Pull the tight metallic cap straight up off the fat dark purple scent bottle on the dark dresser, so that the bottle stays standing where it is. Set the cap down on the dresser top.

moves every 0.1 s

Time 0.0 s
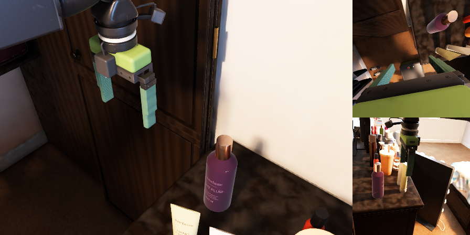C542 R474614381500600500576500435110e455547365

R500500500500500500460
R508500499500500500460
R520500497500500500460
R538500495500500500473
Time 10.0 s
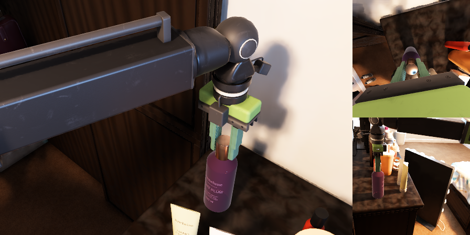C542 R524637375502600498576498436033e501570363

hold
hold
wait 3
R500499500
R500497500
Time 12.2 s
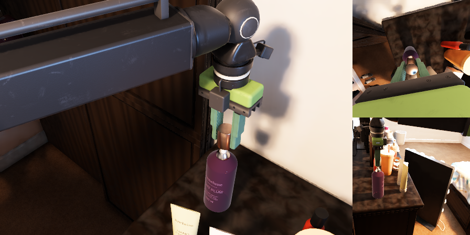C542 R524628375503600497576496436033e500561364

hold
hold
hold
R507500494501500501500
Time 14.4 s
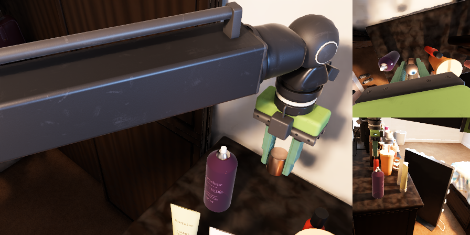C542 R547629357501600499576499435033e523562349

R500527500e500526500
R500533500e500529500
R500537500e500530500
R500538500e500530500
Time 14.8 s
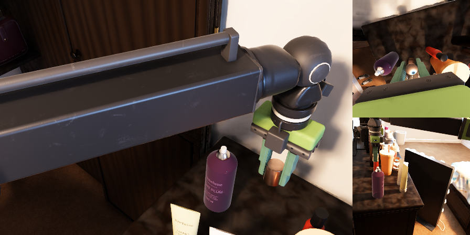C542 R547638357501600499576499435033e522571349

R500537500e500530500
R500536500e500530500
R500537500e500530500
R500537500e500530500
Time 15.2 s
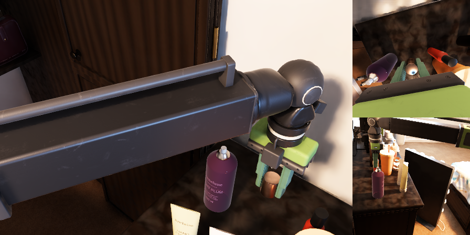C542 R546646357501600499576499435033e522581349

R500537500e500530500
R500537500e500530500
R500537500e500530500
R500537500e500530500
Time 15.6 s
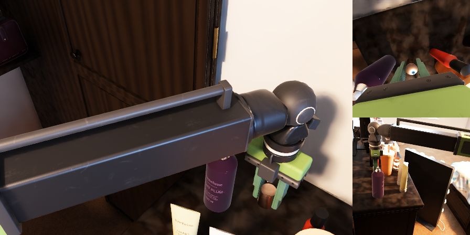C542 R546658357501600499576499435033e522591349

R500537500e500530500
R500537500e500530500
R500537500e500530500
R500537500e500530500
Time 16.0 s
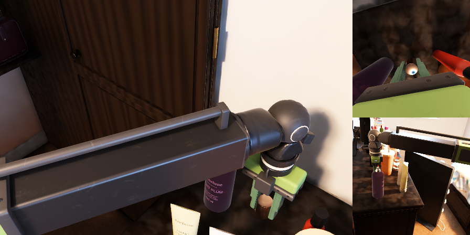C542 R546668357501600499576499435033e522601349

R500537500e500530500
R500534500e500530500
R500530500e500530500
R500523500e500523500
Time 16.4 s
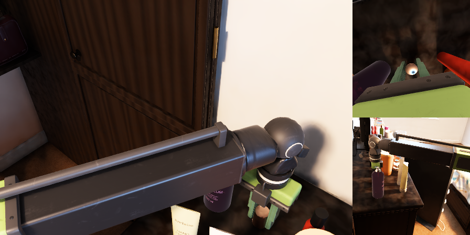C542 R546678357501600499576499435033e522611349

R500514500e500514500
hold
hold
hold
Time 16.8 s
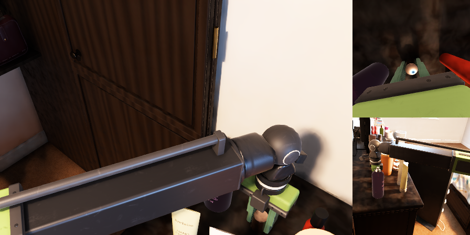C542 R546681357501600499576499435033e522614349

hold
hold
R500501500
R500502500
R500500500
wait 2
